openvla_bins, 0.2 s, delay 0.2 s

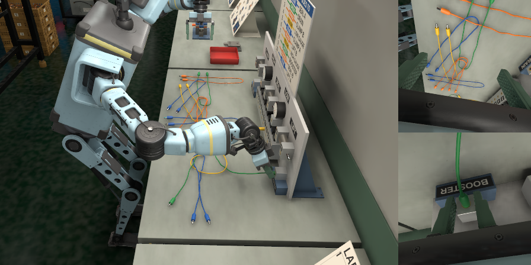R 253 138 1231, 48 70 53, 1 -61 79, 28. L 3 -483 1753, -2 96 29, 100 2 2, 110. Base. Camera 912, 2 -80 -60

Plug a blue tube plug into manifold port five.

102 114 124 128 107 116 86 116 155 121 122 161 153 215 128 128 128
